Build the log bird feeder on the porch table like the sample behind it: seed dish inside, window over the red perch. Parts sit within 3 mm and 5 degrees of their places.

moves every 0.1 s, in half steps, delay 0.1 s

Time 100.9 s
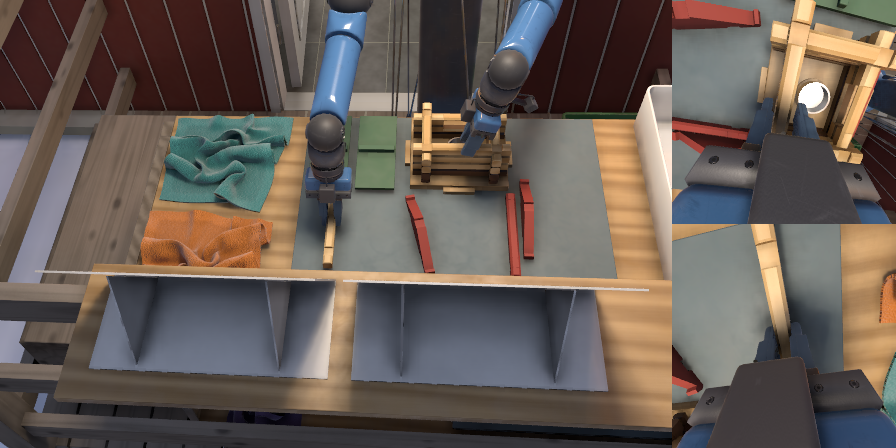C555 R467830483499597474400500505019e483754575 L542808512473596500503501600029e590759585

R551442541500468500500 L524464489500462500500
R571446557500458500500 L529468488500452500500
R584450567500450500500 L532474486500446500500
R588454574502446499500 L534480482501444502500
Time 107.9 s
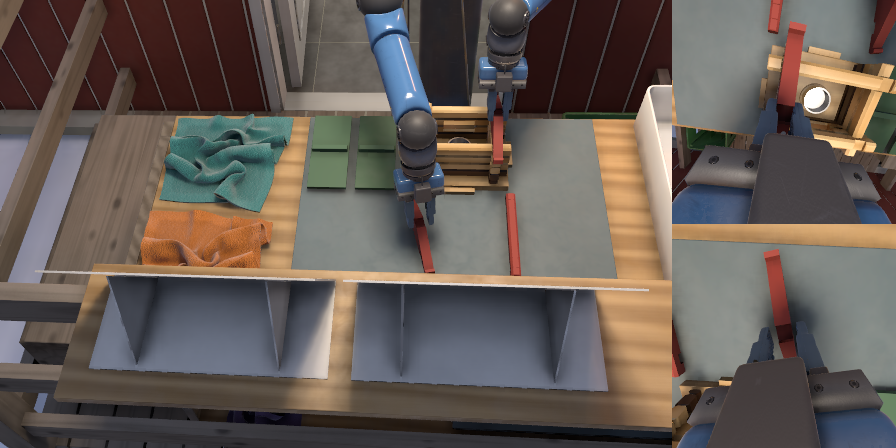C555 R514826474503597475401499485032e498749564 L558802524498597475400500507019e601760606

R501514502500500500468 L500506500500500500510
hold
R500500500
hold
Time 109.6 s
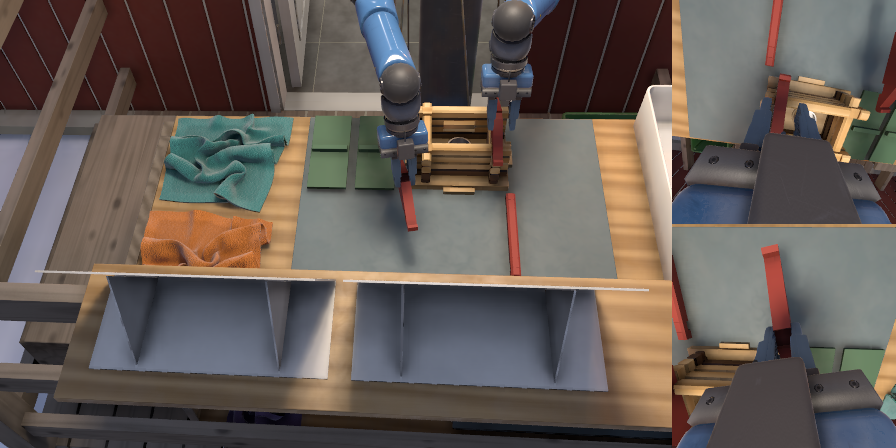C555 R505802491502596473401500490020e492758587 L558793503498597475400500508032e591759586

R518458584503510500500 L513574405
R539472588500512500500 L514574406
R553482590500514500500 L513574408
R558488589502514499500 L511572409
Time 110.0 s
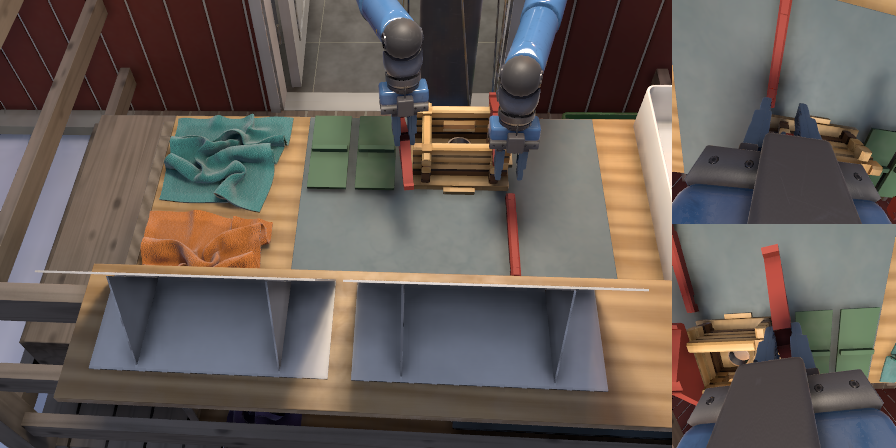C555 R510794510500596473400499498020e491760602 L560810482498597475400500508032e587755570

R551500577502512499500 L510564417
R542510561502510499500 L510556430
R527520539 L507540450
R517526522500502500500 L504524469
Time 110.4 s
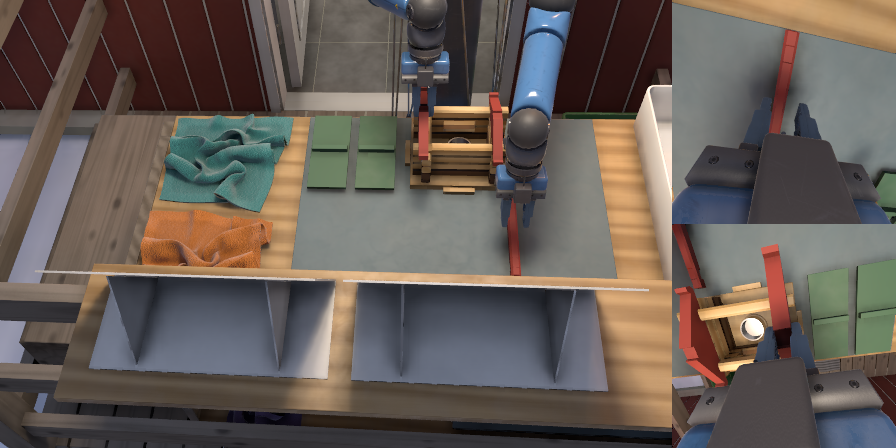C555 R520794525498597474400500507020e488760610 L563823465498597475400500507032e584746553

R507522510500502500500 L502512486499500498500
R501514504
hold
hold
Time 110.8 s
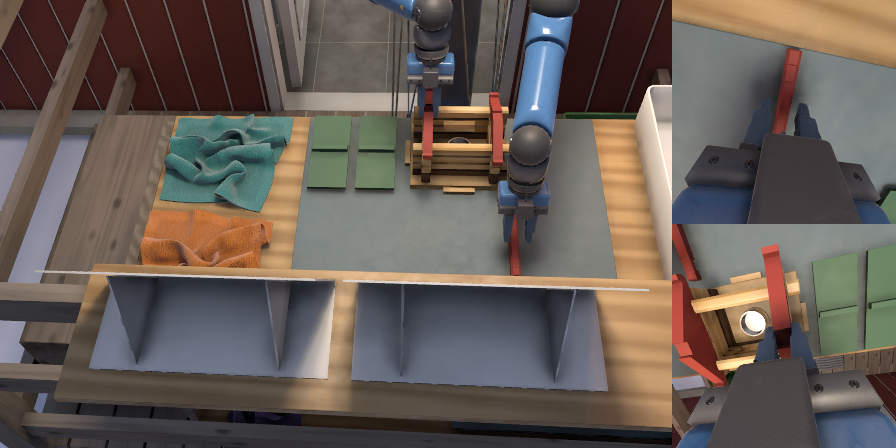C555 R521799527497597474400499508020e487760612 L563825462499597475400501507032e584745550

R500500500
hold
hold
R500502500 L498506501
R500506503 L498514501498500501500
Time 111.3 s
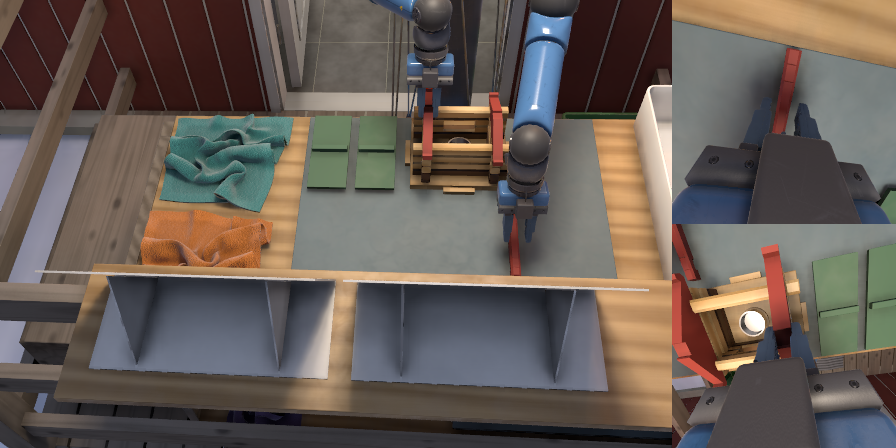C555 R521799527497597474400500508020e487760612 L563825462499597475400501507032e583745550

R500510503499500498500 L498522501
R498514501 L500530503
R498514501 L498532501
R500512500 L498530501
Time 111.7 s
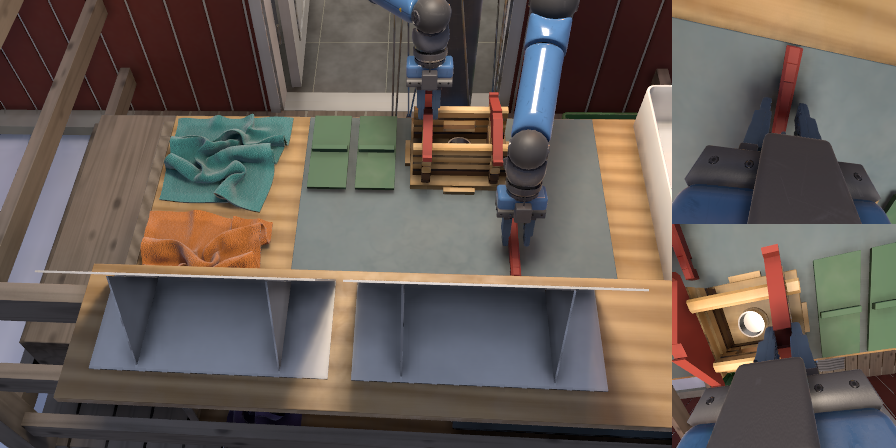C555 R521802528498596474400500508020e486760613 L563831462498597474400500508032e583743548

R500508500 L500520500
R500506500502500499510 L501512502500500500467
R501502502502500499509 L500504500
hold
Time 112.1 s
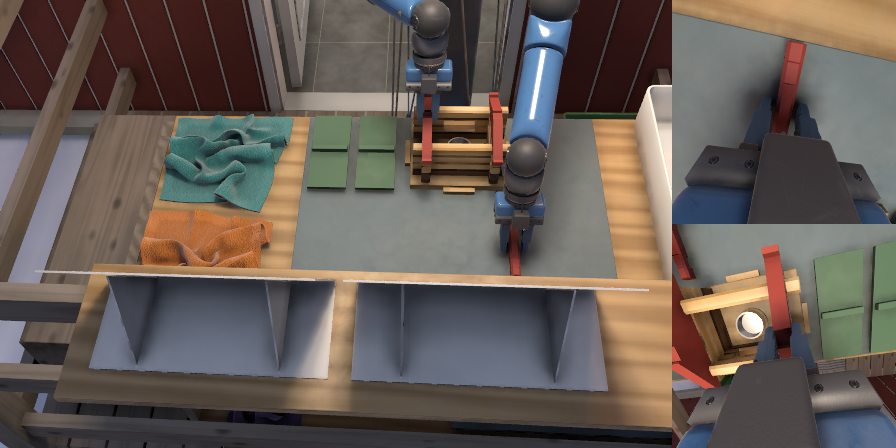C555 R521803527499597474400501508020e487760613 L563835462498597474400500508032e582741545

L500500500
R500500500
hold
R500498500 L500498500
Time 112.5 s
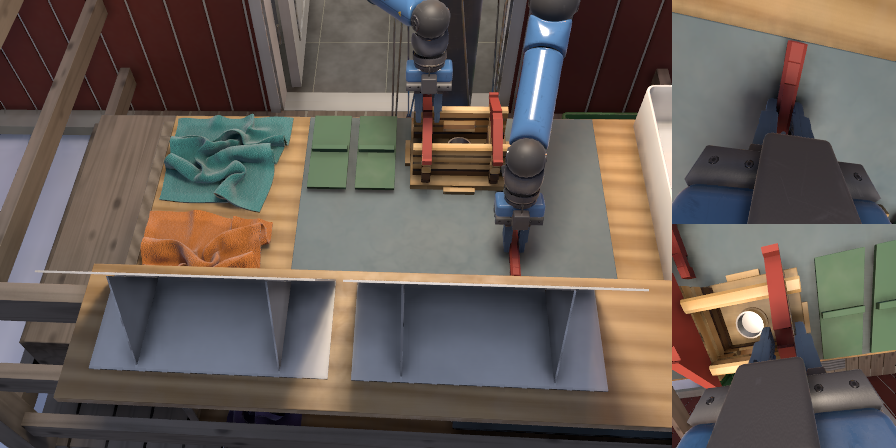C555 R521804528499597474400501508029e486760613 L563835462498597474400500508019e582741545

R500492500 L500490500
R500482500 L500480503500502500500
R498470501498498501500 L498462507500508500500
R497462502497492500500 L496442515500518500500
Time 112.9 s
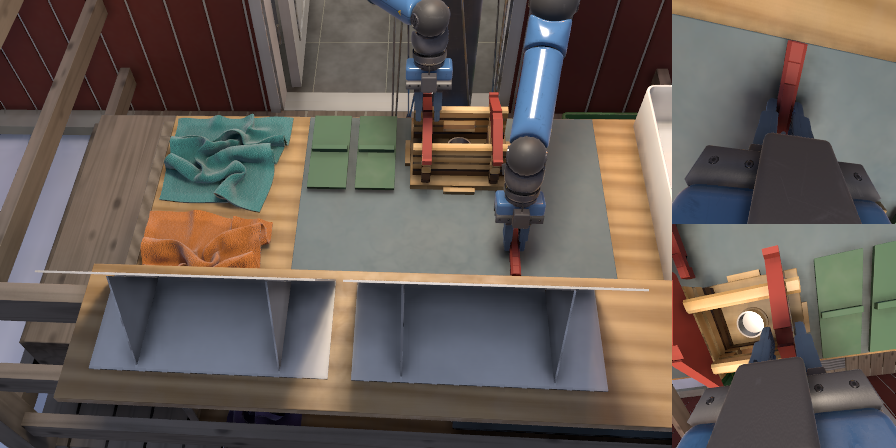C555 R521801527499597474400501508029e487760613 L563832462498597474400500509019e583744550

R494462502498484497500 L493426528500532500500
R488470501496474495497 L491418537500544500500
R484484502494462495500 L488414544500552500500
R480496503491454494500 L486416551500556500500
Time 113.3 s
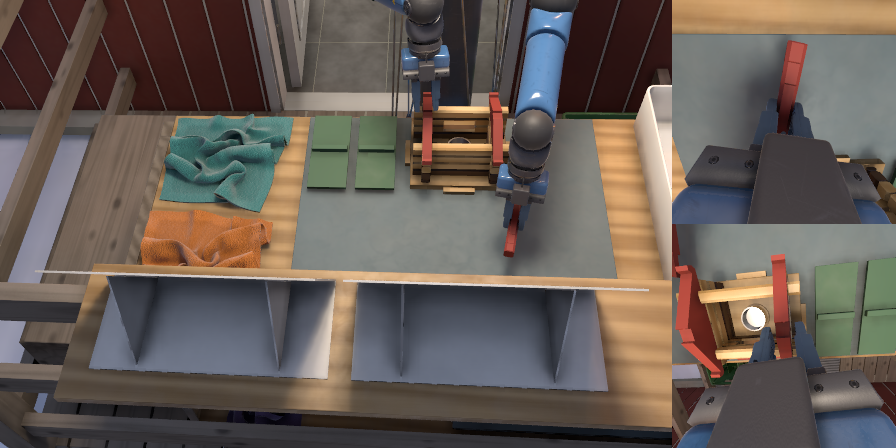C555 R519794528506596472400503491029e486760616 L561815469491596475406500535019e587751562

R477502503491450494500 L478424560500558500500
R478504504490448493500 L470436570502560499500
R478506504490446493500 L458450584502560499500
R476506505490446493500 L449462594502558499500
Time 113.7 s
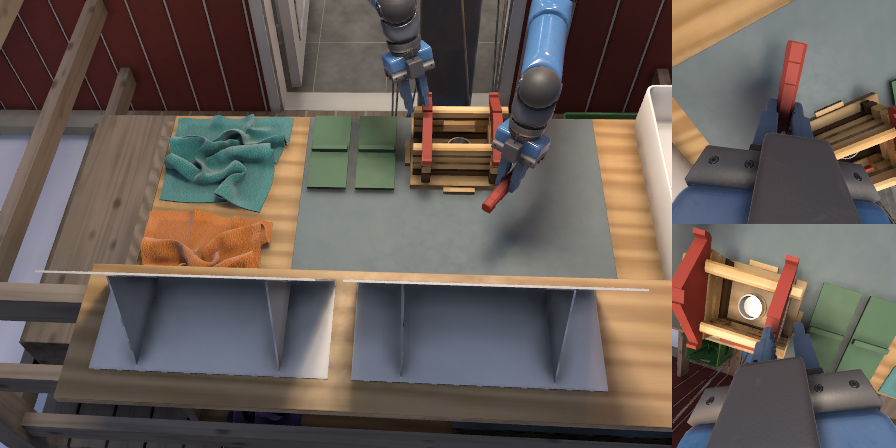C555 R514794528522593470412507453026e487759622 L555799483482596481431501572019e588755572

R476508505491446492500 L443470601503558500500
R475514507491446494500 L441474605501560502500
R468528507491446494500 L441476608501558502500
R462544509492446493500 L443480604502556499500
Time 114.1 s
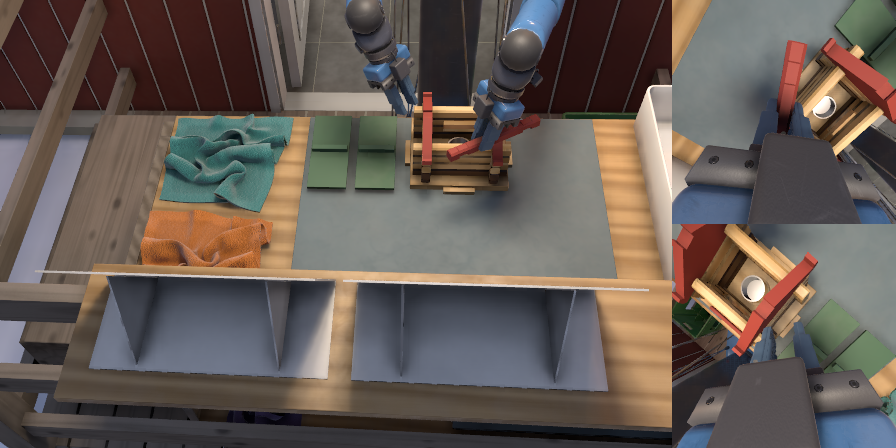C555 R509797530539589477439506421026e490759621 L543793506475596491469501595019e589758583

R455562507490448493500 L450490590502550499500
R449576506490450493500 L460502573501540502500
R452574506492454496500 L472514549501528502500
R459564506493462498500 L483522528501516502500
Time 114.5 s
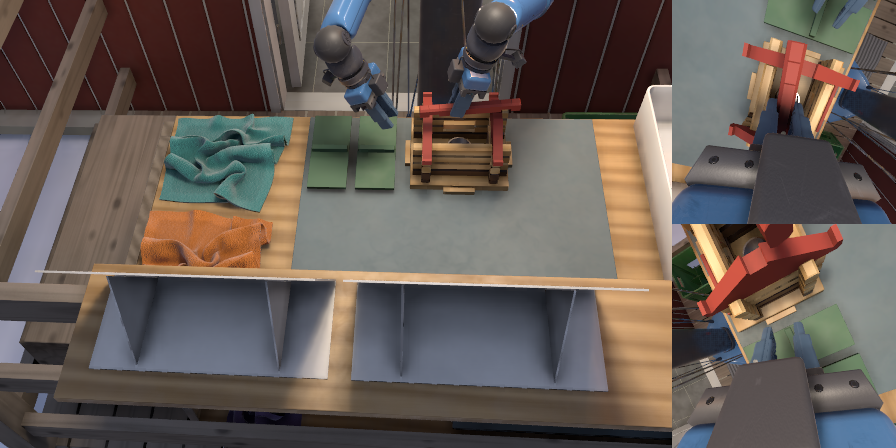C555 R498812531552585489474503403026e491760613 L533791524474597500502501600019e590759589

R471546505496474498500 L494522512
R482528503497484500500 L500516503500502500500
R492512503498492501500 L501508502
hold
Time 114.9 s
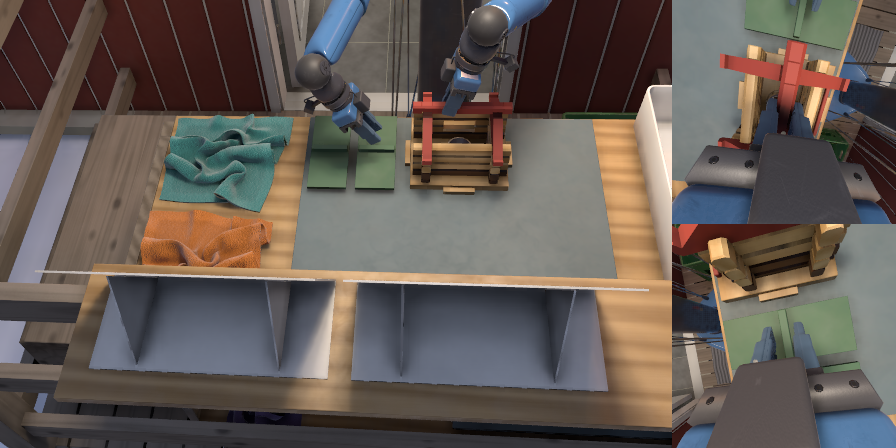C555 R493821532555584496492500400026e489760608 L532796527474596502508500600019e590759590

hold
hold
R499506498 L500502497
R499514498 L500504497502500499500
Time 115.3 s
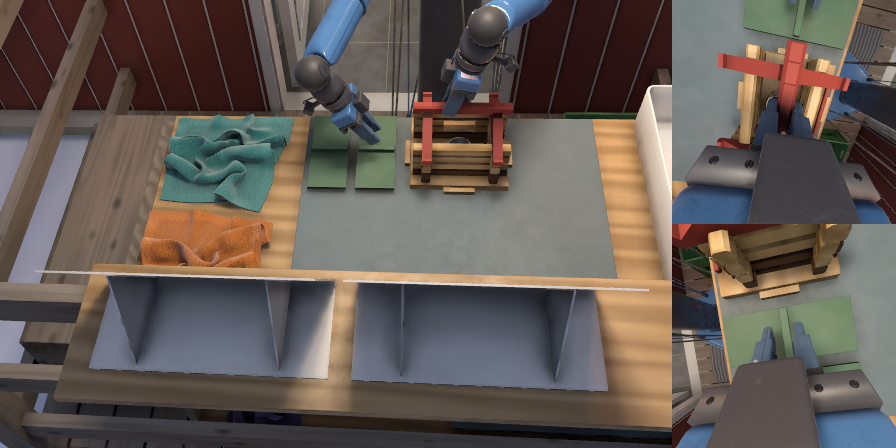C555 R493821532554584496492500400026e489760608 L532796527474596501508501600019e590759590

R500524500 L500508497
R498532501 L502512499
R500532503 L501512502
R501528502 L501510502
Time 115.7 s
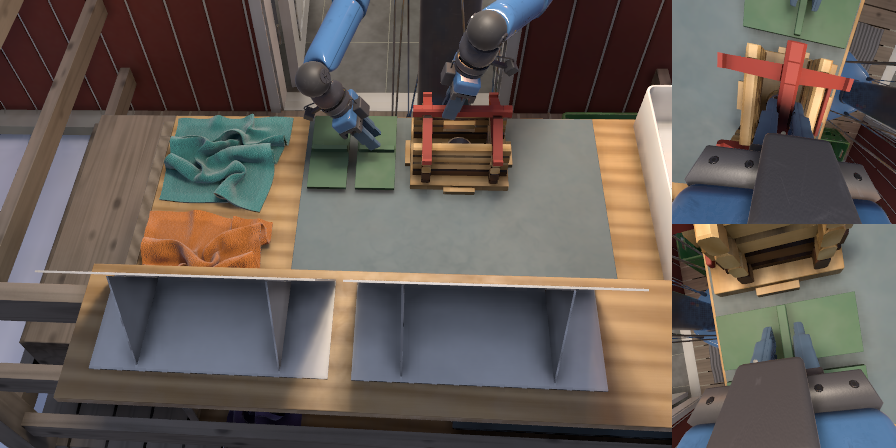C555 R492827532554584496492500400026e489760607 L532798526474597502508500600019e590759590

R500522500 L500508500
R500514500500500500474 L500506500500500500510
hold
hold
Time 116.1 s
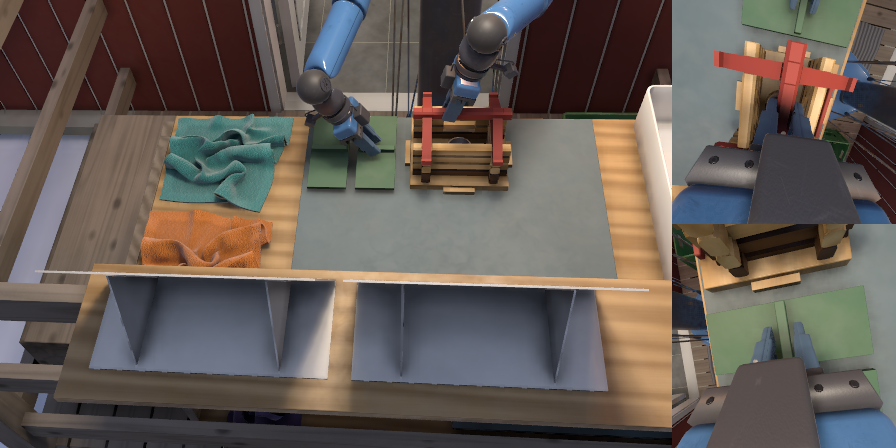C555 R493831532554584496492500400026e489760606 L532800526474597502508500600019e590759590

hold
hold
hold
L500498500
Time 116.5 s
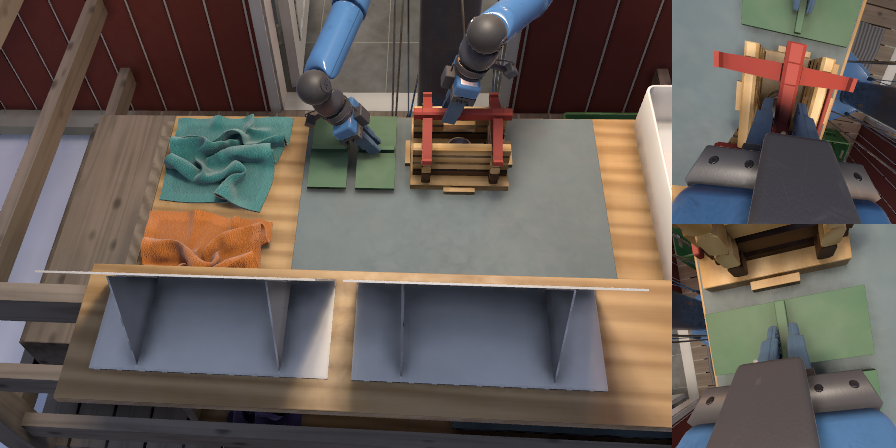C555 R492831532554584496492500400013e489760606 L532800526474597502508500600029e590760590

R500490500 L500490500
R500478500 L500480500
R501458502501502502500 L507468500500496500500
R501438502501506502500 L516460498500490500500
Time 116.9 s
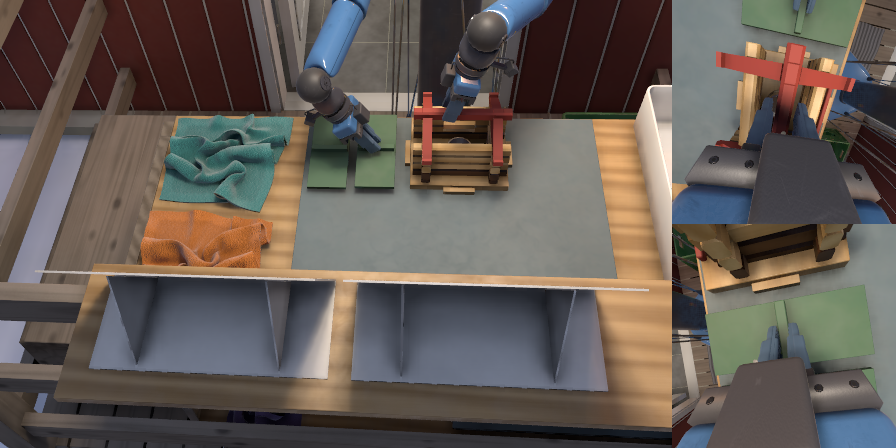C555 R492828532554584496492500400013e489760608 L532797526474597502507500600029e590759590

R502416503502512503500 L536464498502478499500
R505400504505518504500 L555472496500466500531
R506388505508526504500 L574488492500454500500
R507384502509532506500 L591502491500446500500
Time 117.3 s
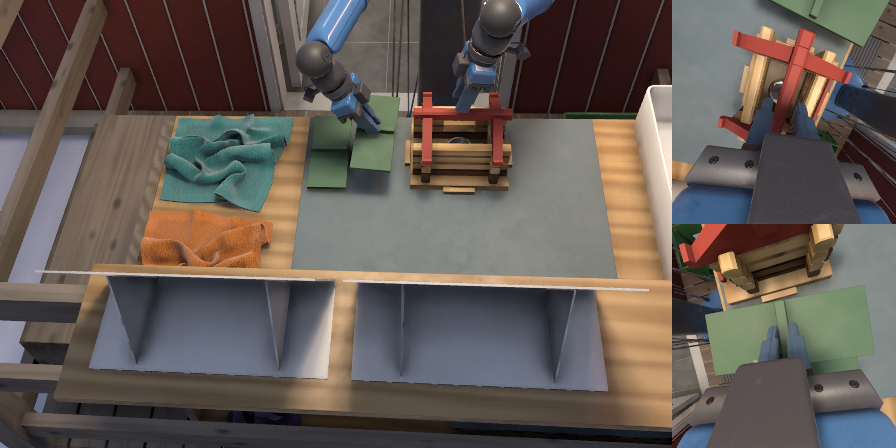C555 R493808533550586492480502402013e491760613 L542790525474597497486500599029e594760594

R514396499510534507500 L597506489500442500500
R526412491510538507500 L597508489499440498500
R539438478512544509500 L597510489499440498500
R552462466513550510500 L597508489500440500500
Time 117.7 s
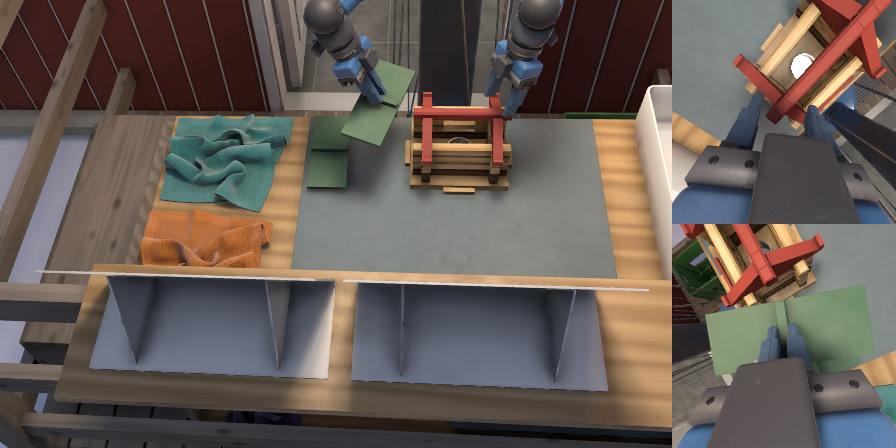C555 R497786532541590485453507412013e490760613 L563791523478597486444500583060e598760605

R563484457513552510500 L600508489502440499500
R569498452513554510500 L600508489500440497500
R574502452516556511500 L600510489499440498500
R574500452516558511500 L598508491499442498500
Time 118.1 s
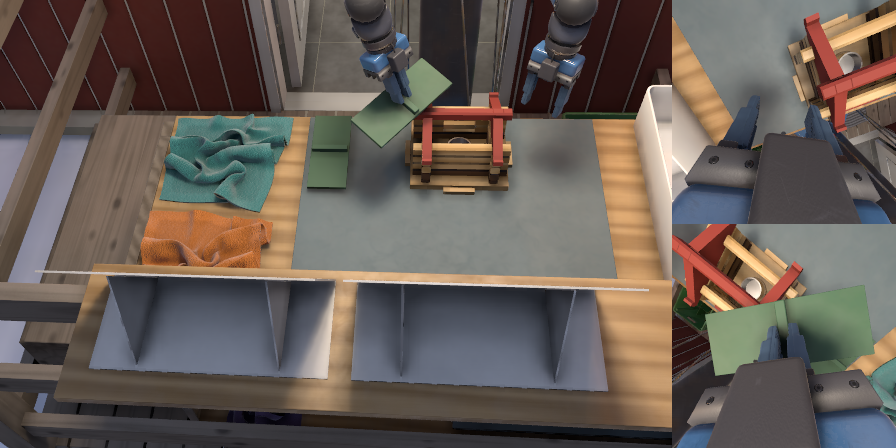C555 R511784522526595481421509439013e490760604 L585793521487597478413499550060e597760610

R572500453514558512500 L590508492500446497500
R572502456514556512500 L577506492500454497500
R571504458513554510500 L555504493499468498500
R565506463513548510500 L535502496499480498500
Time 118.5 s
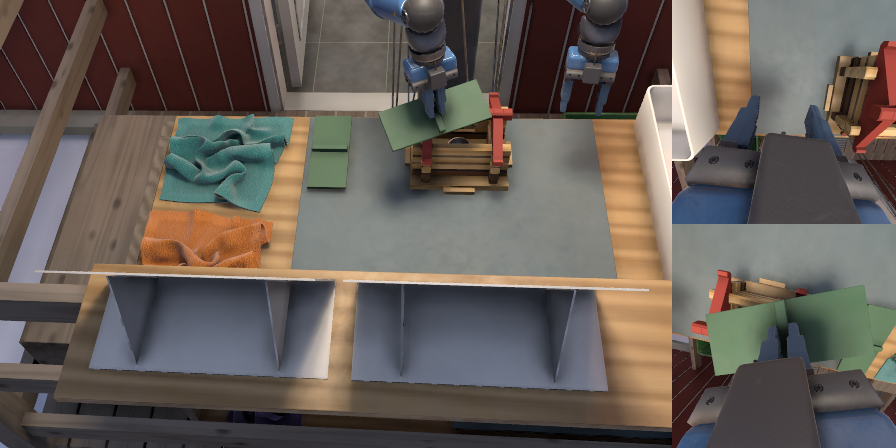C555 R528784512508599485402505480013e498757587 L604794519496597475401500514060e595760610

R549516475510538507500 L516502501
R534526489506528505500 L504500502500498500500
R518534504504516502500
R506534511 L498498501
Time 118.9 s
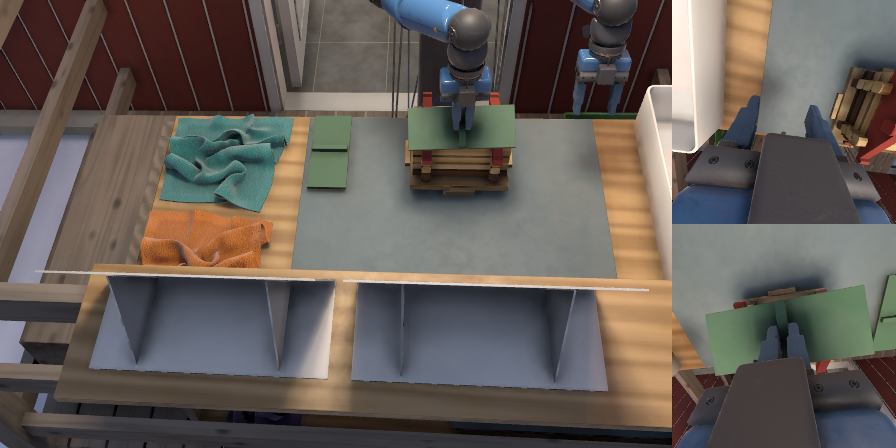C555 R538789507499600491400500507013e503755581 L607795519498597474400500507060e595760610

R500528510
R500516507
R501508504
hold
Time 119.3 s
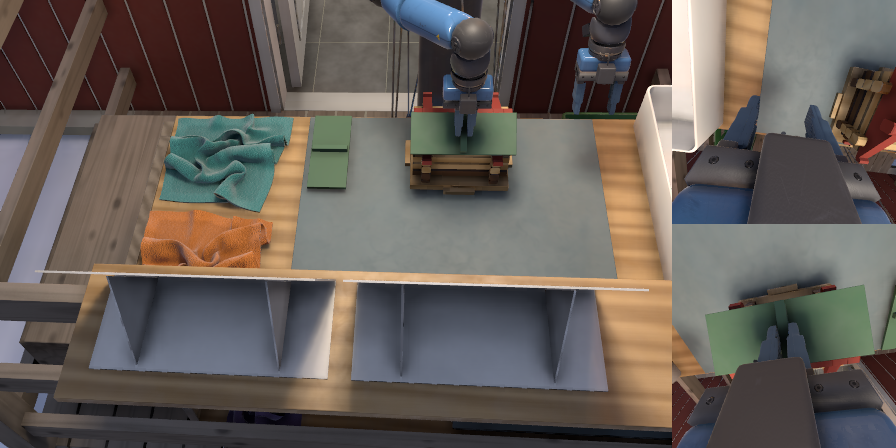C555 R538795509499600492400500508013e502756583 L607794519498597474400500508060e595760610

hold
hold
R498500501
R500504503
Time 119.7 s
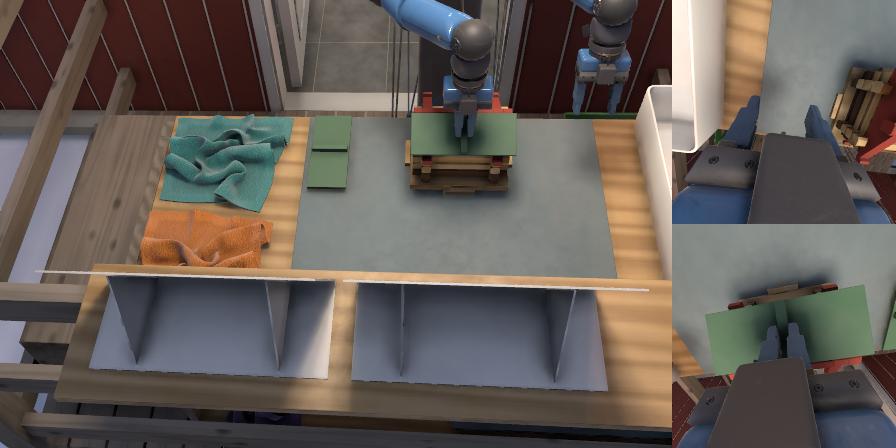C555 R538795509499600492400500507013e502756583 L607794519498597474400500508060e595760610

R501508504
R499512506
R499514506
R501514504500502500500
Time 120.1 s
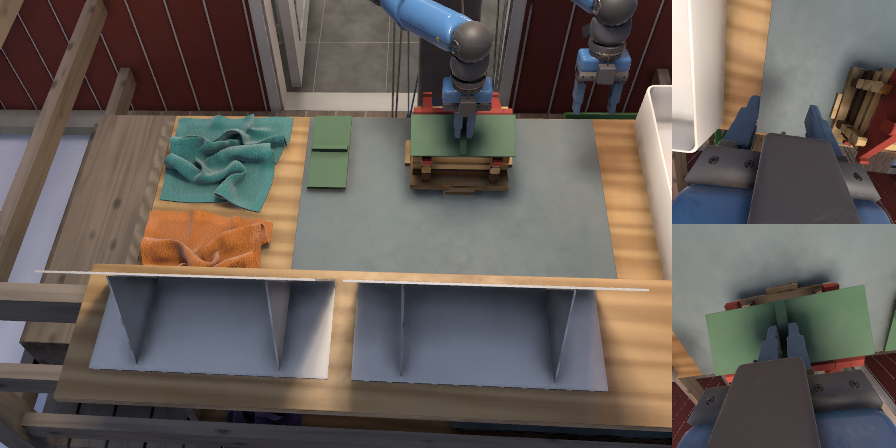C555 R538798510499600492400500507013e502756584 L607794519498597474400500508060e595760610

R501512504
R500508503
R500506503
R501504502500500500510
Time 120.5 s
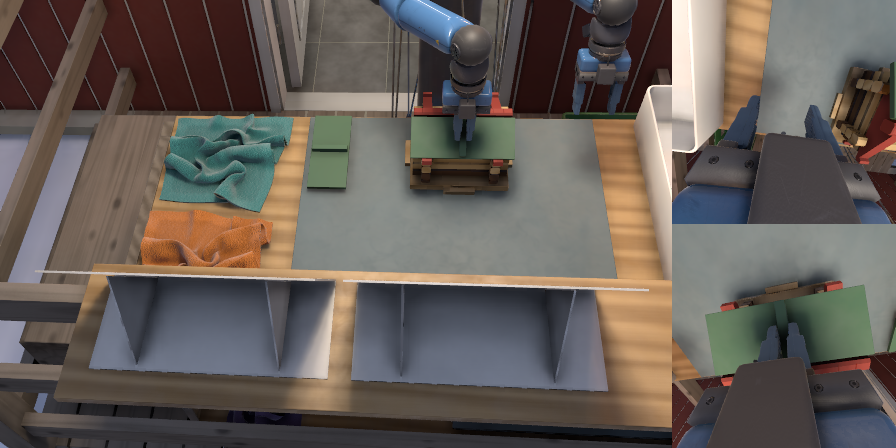C555 R538800511499600491400500508013e501756585 L607794519498597474400500508060e595760610

R500502500
hold
hold
hold
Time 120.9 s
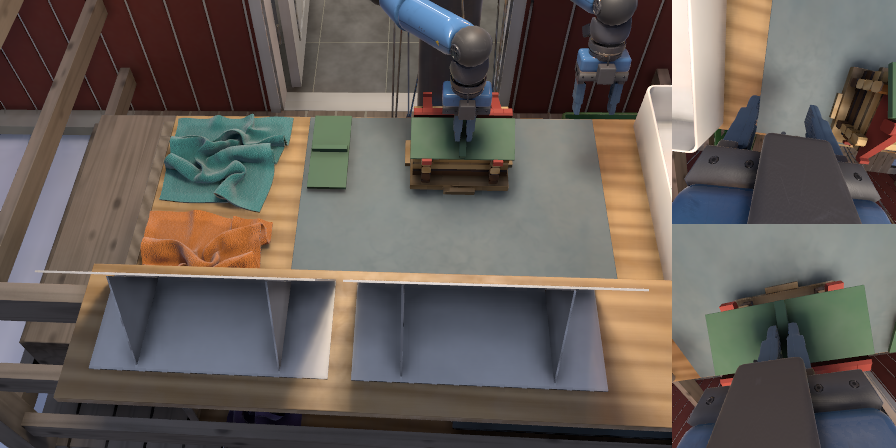C555 R538800511499600491400500508023e501756585 L607794519498597474400500508060e595760610

hold
R500498500
R499490496
R496482491500502500500
R480472487502510499500
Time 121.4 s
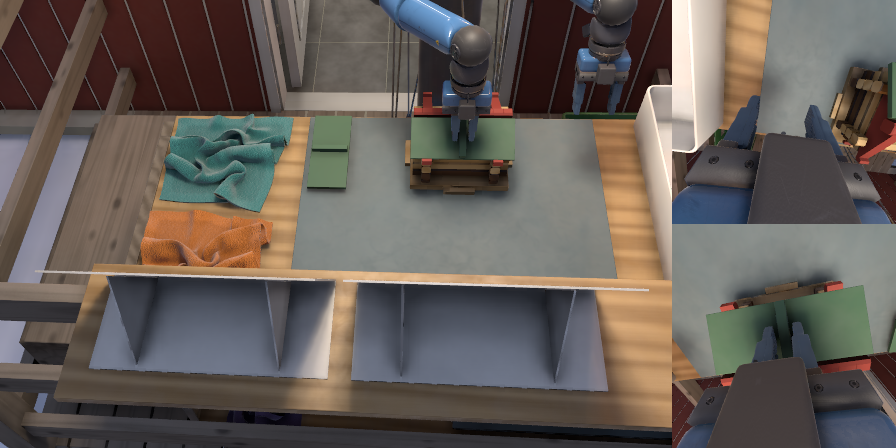C555 R538799510499600491400500508023e502756584 L607794519498597474400500508060e595760610

R462464483502518499500
R437462480503532498500
R415466481505546496503
R400476491504554495500
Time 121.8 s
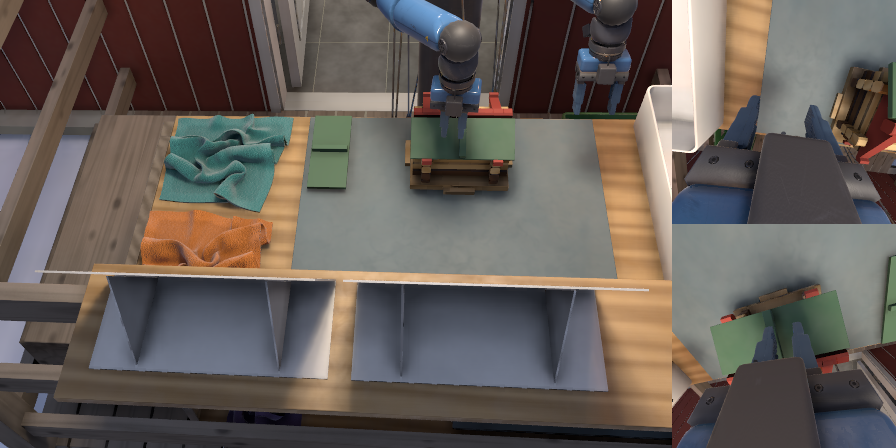C555 R527791506500600493404501528023e499756581 L607794519498597474400500508060e595760610

R394488500504556495500
R398508515505556494500
R405528530506556495500
R410548543505556496500
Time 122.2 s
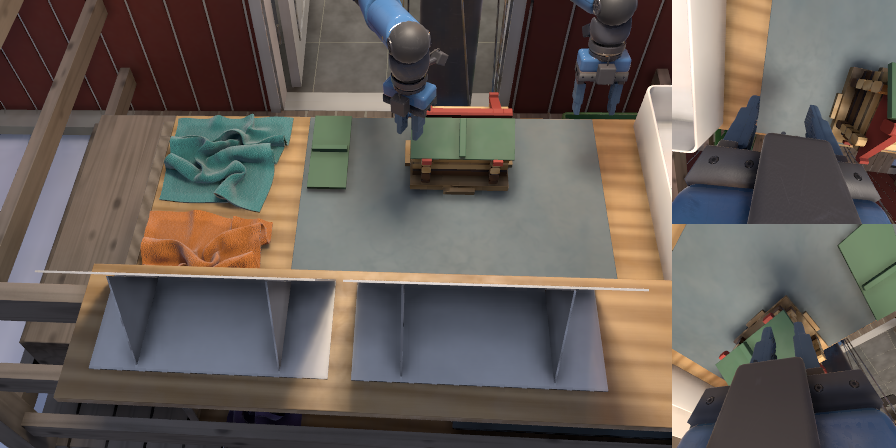C555 R505791508503600497425504566026e492757586 L607794519498597474400500508060e595760610

R415560554504554495500
R416564558504552495500
R415566557505554496500
R415566557505554496500
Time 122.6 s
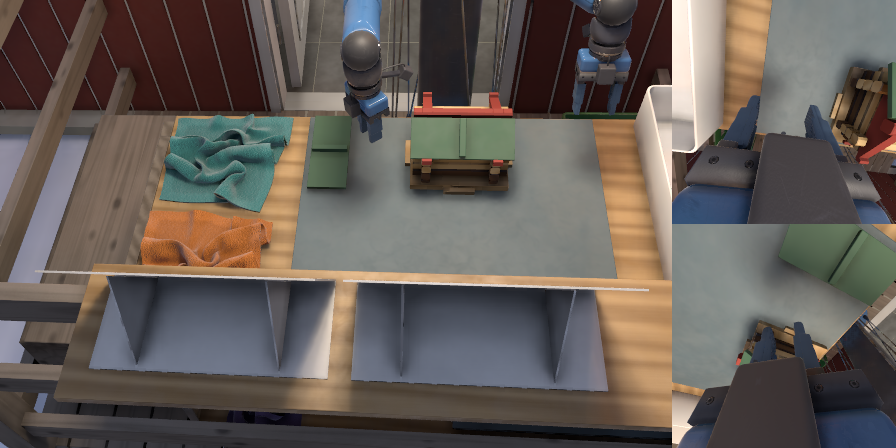C555 R485804519506600499458504591026e488760600 L607794519498597474400500508060e595760610

R418564557505552496500
R426558551505546496500
R435550544503540498500
R453536531502530499500
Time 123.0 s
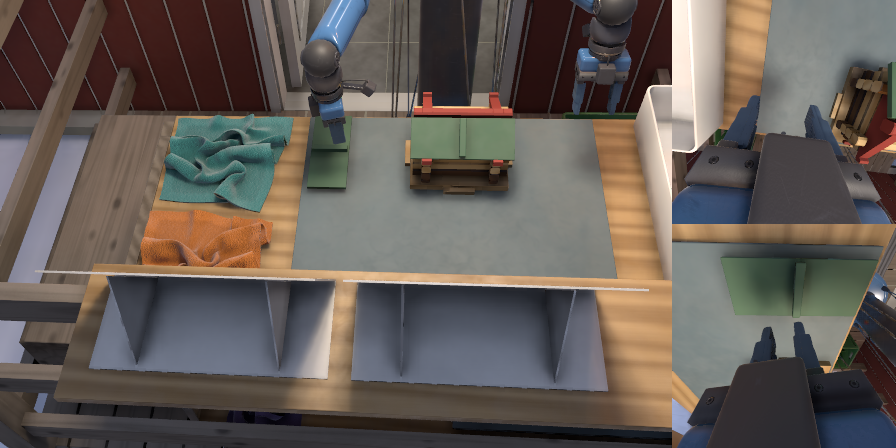C555 R468818531510600499496501600026e489760607 L607794519498597474400500508060e595760610

R472522519502518499500
R488510507
hold
hold
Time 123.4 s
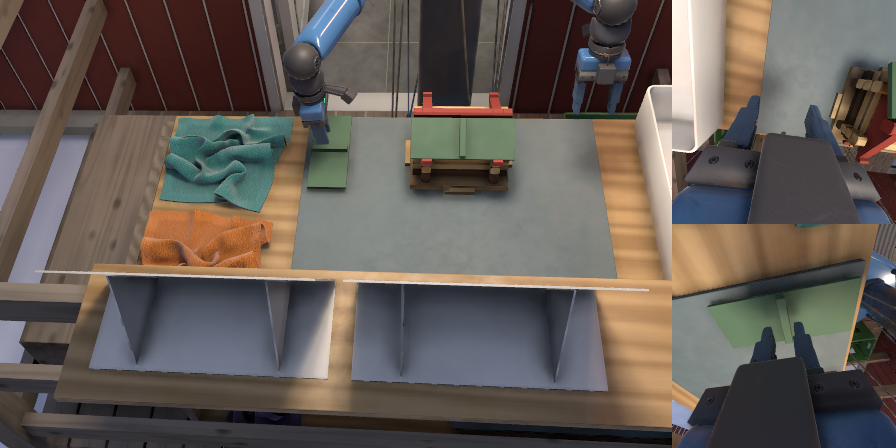C555 R462822535511599499508500600026e489760608 L607794519498597474400500508060e595760610

hold
hold
R498506501
R498514501501500502500
